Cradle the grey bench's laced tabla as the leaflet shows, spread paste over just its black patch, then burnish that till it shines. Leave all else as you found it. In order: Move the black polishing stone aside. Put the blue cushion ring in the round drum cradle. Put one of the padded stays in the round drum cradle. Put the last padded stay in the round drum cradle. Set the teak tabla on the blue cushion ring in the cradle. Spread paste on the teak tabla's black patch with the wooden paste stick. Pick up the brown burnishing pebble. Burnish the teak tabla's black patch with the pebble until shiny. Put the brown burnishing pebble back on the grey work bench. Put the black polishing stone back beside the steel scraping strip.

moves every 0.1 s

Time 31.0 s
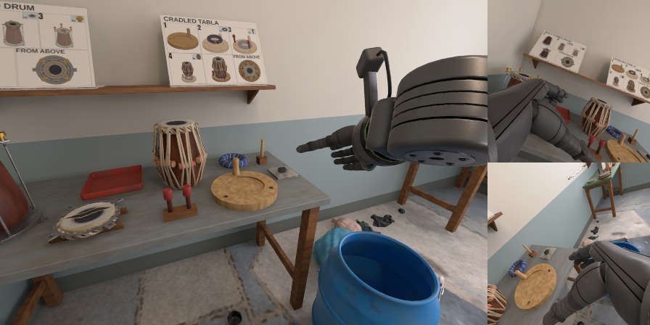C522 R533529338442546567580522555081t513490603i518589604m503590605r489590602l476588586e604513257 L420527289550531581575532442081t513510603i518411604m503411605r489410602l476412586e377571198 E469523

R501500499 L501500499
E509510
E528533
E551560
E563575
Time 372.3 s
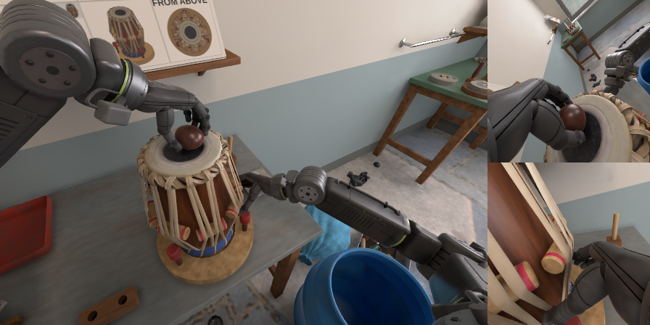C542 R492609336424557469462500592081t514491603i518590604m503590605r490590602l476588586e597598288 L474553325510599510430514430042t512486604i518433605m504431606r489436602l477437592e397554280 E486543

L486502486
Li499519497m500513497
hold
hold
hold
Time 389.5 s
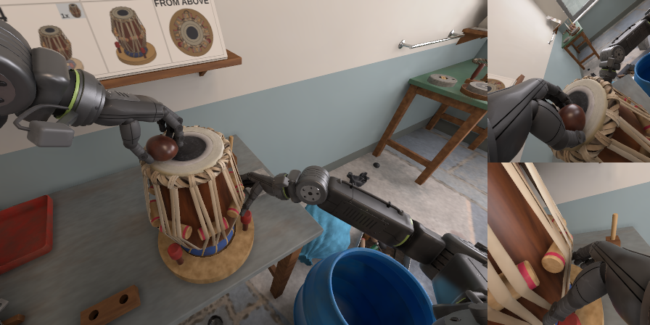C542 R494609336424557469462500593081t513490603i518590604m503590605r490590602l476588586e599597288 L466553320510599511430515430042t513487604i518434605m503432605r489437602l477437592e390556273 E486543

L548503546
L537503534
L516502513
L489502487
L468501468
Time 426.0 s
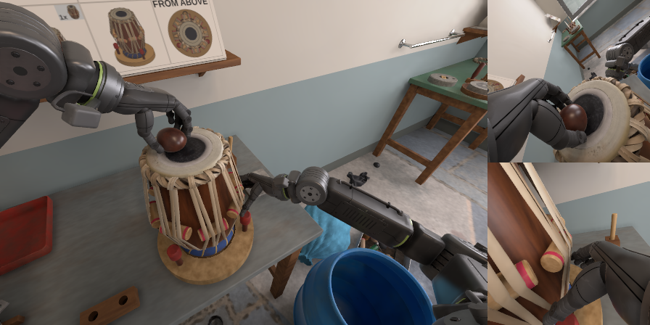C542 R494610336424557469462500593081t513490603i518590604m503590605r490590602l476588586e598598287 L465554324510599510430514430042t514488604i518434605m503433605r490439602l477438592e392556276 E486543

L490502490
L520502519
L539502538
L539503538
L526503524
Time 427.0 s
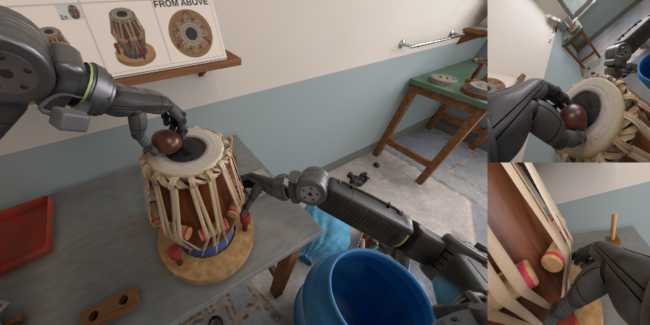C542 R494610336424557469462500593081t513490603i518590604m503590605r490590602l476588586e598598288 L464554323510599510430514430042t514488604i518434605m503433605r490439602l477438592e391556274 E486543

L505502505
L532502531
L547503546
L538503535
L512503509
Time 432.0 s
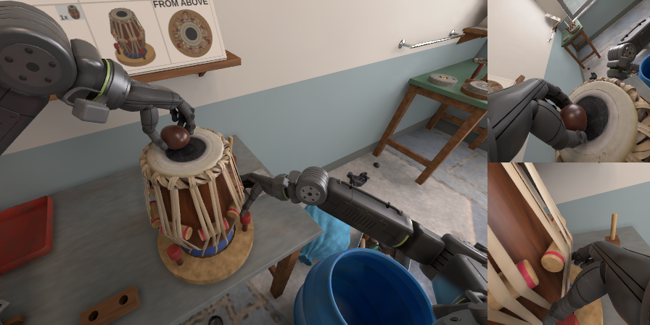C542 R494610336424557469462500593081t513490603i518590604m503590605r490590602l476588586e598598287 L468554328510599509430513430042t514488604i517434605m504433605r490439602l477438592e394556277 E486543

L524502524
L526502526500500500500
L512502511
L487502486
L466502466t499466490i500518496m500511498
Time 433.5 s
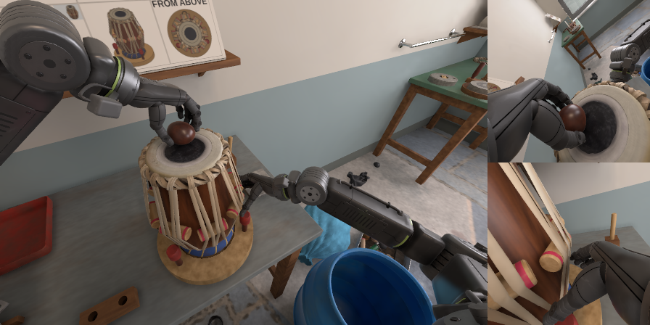C542 R493610336424557469462500593081t513490603i518590604m503590605r490590602l476588586e598597287 L468554329510599510430514430042t512488604i518434605m503432606r490437602l477438592e396555279 E486543

L464502465
L493502494
L524502523
L542502540
L538503536
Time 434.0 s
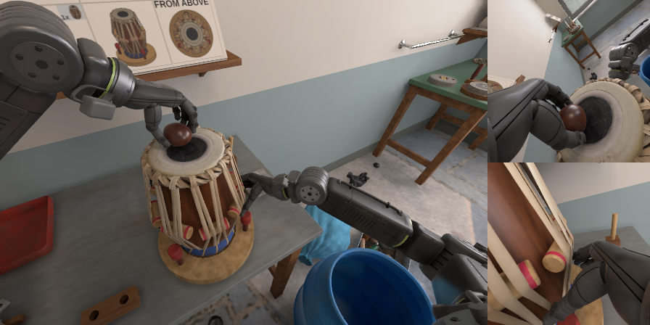C542 R494610336424557469462500593081t513490603i518590604m503590605r490590602l476588586e598598288 L469554330510599509430513430042t512488604i518434605m503432605r490438602l477438592e395555278 E486543

L519503517
L493502492
L471502470
L463502463
L469502469
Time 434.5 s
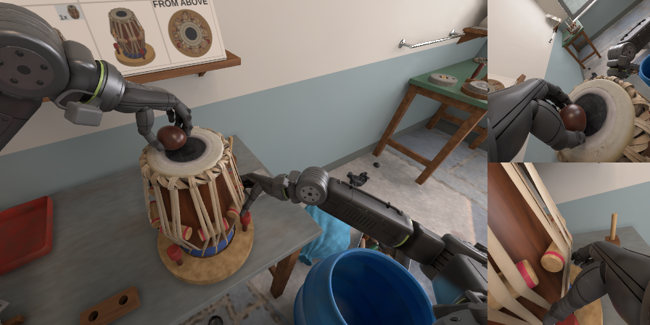C542 R494610336424557469462500593081t513490603i518590604m503590605r490590602l476588586e598598287 L465554326510599510430514430042t512488604i518434605m503432606r490438602l477438592e393556276 E486543

L490502490t503467490i499519496m501512497r500505499
L517502516
L535502534
L542502541
L526502524
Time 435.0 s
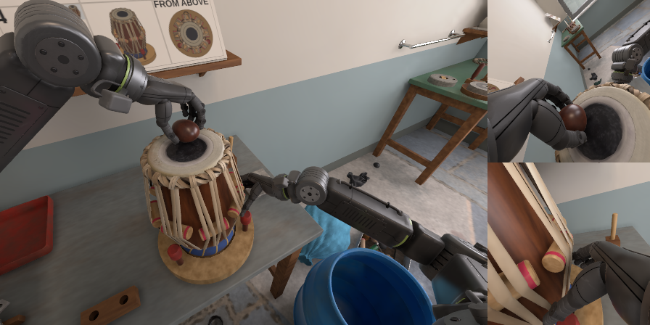C542 R493610336424557469462500593081t513490603i518590604m503590605r490590602l476588586e598598287 L474554335509599509430513430042t514488604i518434605m504433605r489439602l477438592e398555281 E486543

L495502494
L468502467
L452502453
L464502464
L492502493
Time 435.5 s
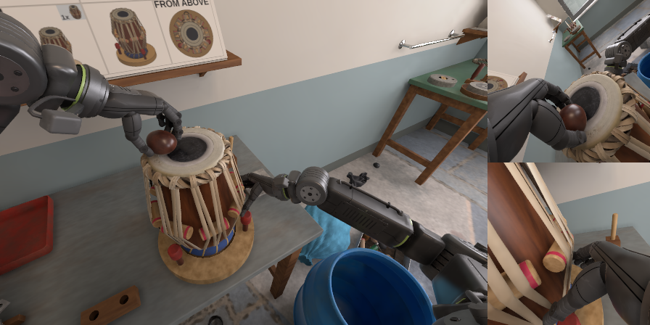C542 R494610336424557469462500593081t513490603i518590604m503590605r490590602l476588586e599598288 L463554324510599511430514430042t514488604i518434605m504433605r489438602l477438592e390557273 E486543

L522502521
L541502540
L538503535
L519503517
L493502492
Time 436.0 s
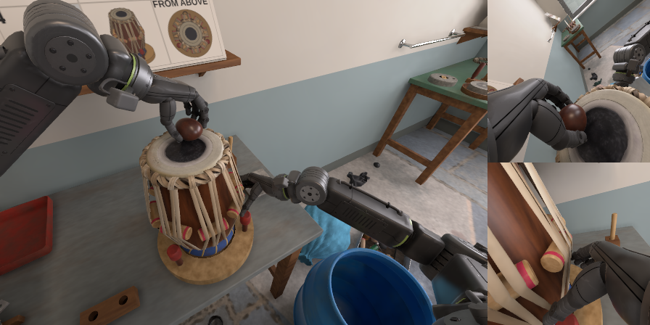C542 R493610336424557469462500593081t513490603i518590604m503590605r490590602l476588586e598598287 L473554334509599509430513430042t514488604i518434605m504433605r489439601l477438592e399555282 E486543

L470502471
L464502464t500467490r501504499
L470502470
L492502491
L518502518
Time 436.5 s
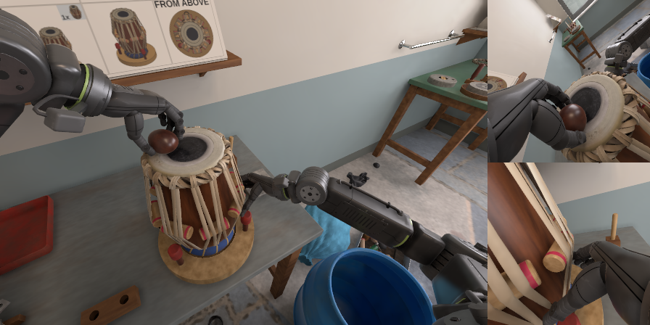C542 R494610336424557469462500593081t513490603i518590604m503590605r490590602l476588586e599598288 L464554325510599510430514430042t513488604i518434605m504433605r490438601l477438592e390557274 E486543

L535502534
L539503538
L522503520
L493503491
L467502467
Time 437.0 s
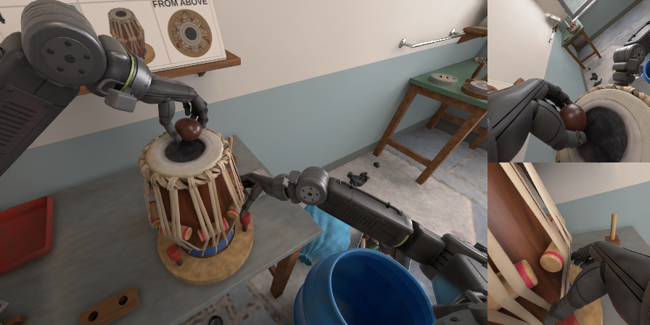C542 R493610336424557469462500593081t513490603i518590604m503590605r490590602l476588586e598598287 L473554334509599509430513430042t513488604i518434605m504432605r490438601l477438592e399555281 E486543

L452502453
hold
L496502496
L527502526
L545502544
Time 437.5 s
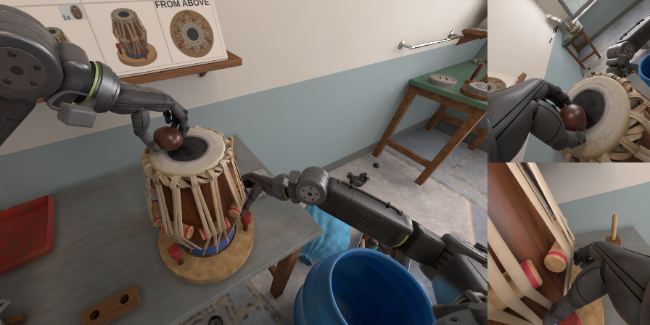C542 R494610336424557469462500593081t513490603i518590604m503590605r490590602l476588586e599598288 L467554329510599510430514430042t512488604i518434605m504433605r490438601l477438592e392556275 E486543

L538503535
L514503511
L486502485
L465502465
L464502464
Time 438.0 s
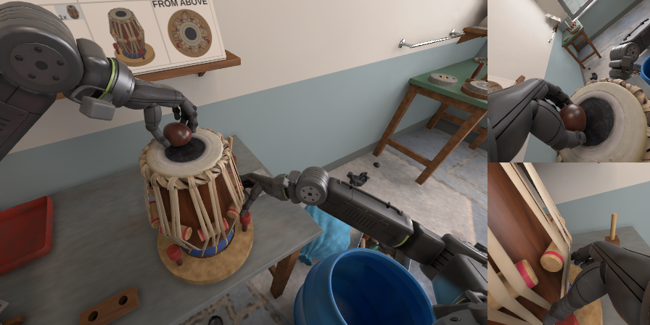C542 R493610336424557469462500593081t513490603i518590604m503590605r490590602l476588586e598597287 L467554328510599510430514430042t512488604i518434605m504432605r490438601l477438592e395556278 E486543

L477502477
L501502501
L524502524
L534502534
L532502530
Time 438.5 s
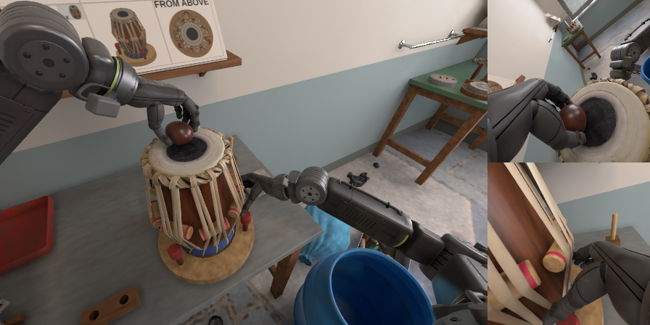C542 R494610336424557469462500593081t513490603i518590604m503590605r490590602l476588586e598598288 L471554333510599509430513430042t512488604i518434605m504433605r490438601l477438592e396556279 E486543

L512502509
L485502483
L466502466
L460502460
L476502477
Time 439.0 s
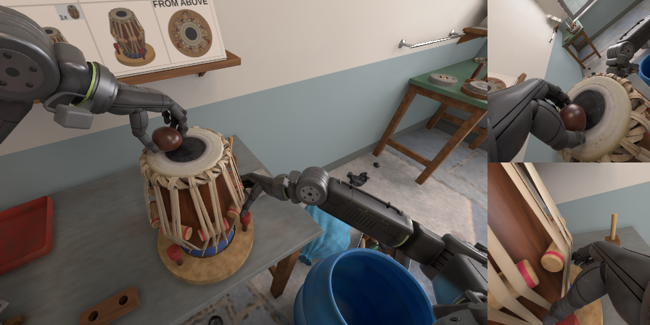C542 R494610336424557469462500593081t513490603i518590604m503590605r490590602l476588586e598598287 L464554325510599510430514430042t512488604i518434605m504432605r490438601l477438592e391557274 E486543

L506502506t503467490m500512498r501504499
L532502532
L547502546
L534502531
L503502500
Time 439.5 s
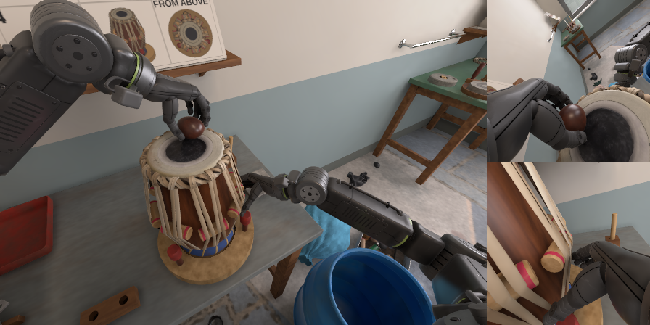C542 R493610336424557469462500593081t513490603i518590604m503590605r490590602l476588586e598598287 L474554336509599509430513430042t513488604i517434605m503433605r490438601l477438592e400555282 E486543

L481502479
L479502479
L488502488
hold
hold
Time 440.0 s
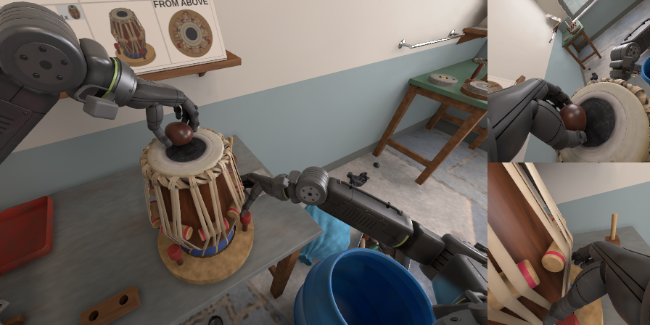C542 R494610336424557469462500593081t513490603i518590604m503590605r490590602l476588586e598598287 L469554331510599510430514430042t513488604i517434605m503433605r490438601l477438592e395556279 E486543

hold
L490502490
L474502474
L473502473
L490502490
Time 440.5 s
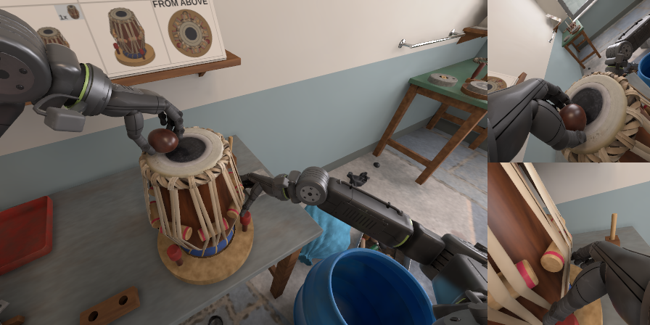C542 R493610336424557469462500593081t513490603i518590604m503590605r490590602l476588586e598597287 L464554325510599510430514430042t513488604i517434605m503433605r490438601l477438592e390557273 E486543

L516502515
L536502536t500467490r501503500
L536502535
L519503517
L494502492
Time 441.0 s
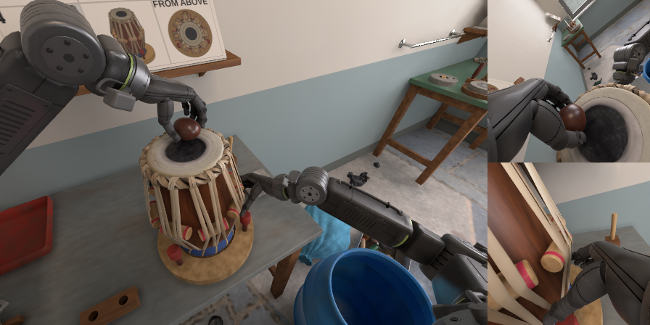C542 R493610336424557469462500593081t513490603i518590604m503590605r490590602l476588586e598598287 L472554334509599509430513430042t512488604i517434605m503433605r490438602l477438592e399555281 E486543

L471502470
L465502465
L474502474
L496502496
L521502521
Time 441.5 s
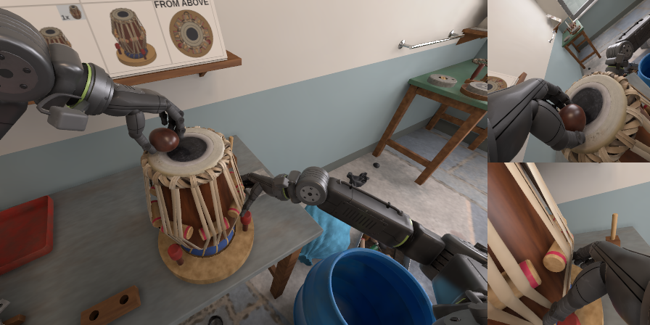C542 R494610336424557469462500593081t513490603i518590604m503590605r490590602l476588586e599598288 L465554326510599510430514430042t512488604i518434605m503432606r490437602l477438592e391557274 E486543

L533502533
L532503531
L513502511
L486502484t503467490r500504499
L468502467
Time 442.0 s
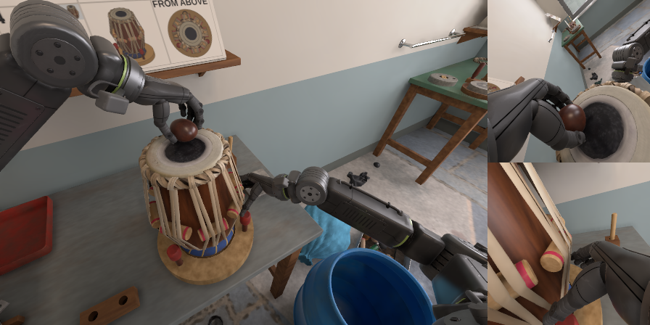C542 R493610336424557469462500593081t513490603i518590604m503590605r490590602l476588586e598598287 L470554331510599510430514430042t512487604i518434605m503432606r490437602l477438592e397555280 E486543

L461502461
L478502478
L507502507
L532502531
L544502543
